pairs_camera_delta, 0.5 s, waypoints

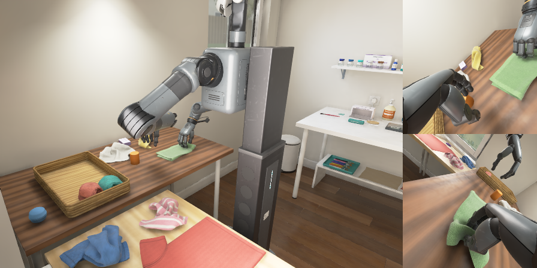R -84 69 1543, -2 94 35, -61 26 -75, 13, tips 17 36 121, 25 64 124, 6 67 123, -14 65 121. L -249 39 1282, -3 93 36, 59 31 -75, 44, tips 17 -17 124, 26 -77 125, 6 -77 125, -15 -77 121. Base. Camera 1378, 2 -93 -36

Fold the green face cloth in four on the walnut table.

R: position x=+5 y=+2 z=+7 rotation rx=+0.0 ry=-0.5 rz=-0.2 grip=-13 thumb thumb_x=+1 thumb_y=+6 thumb_z=-1 index index_x=+0 index_y=-7 index_z=-1 middle middle_x=+0 middle_y=-5 middle_z=+0 ring ring_x=+0 ring_y=-4 ring_z=+0 | L: position x=+0 y=+0 z=+1 grip=+1 thumb thumb_x=+0 thumb_y=+1 thumb_z=+0 index index_x=+0 index_y=+0 index_z=+0 middle middle_x=+0 middle_y=+0 middle_z=+0 ring ring_x=+0 ring_y=+0 ring_z=+0 | base forward=+0 left=+0 turn_left=+0.0
